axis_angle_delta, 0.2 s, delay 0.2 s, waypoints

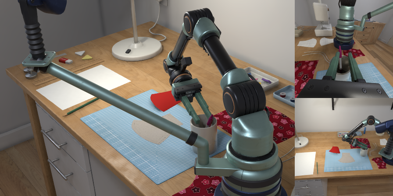R 235 132 838, -83 -47 -29, -49 87 0, 28. Camera -932 16 1578, 85 20 -49, 18 -98 -8

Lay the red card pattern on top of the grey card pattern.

position: 5.5 2.4 2.1; rotation: 0.08 -0.97 -0.23 14.1; gripper: 3.9
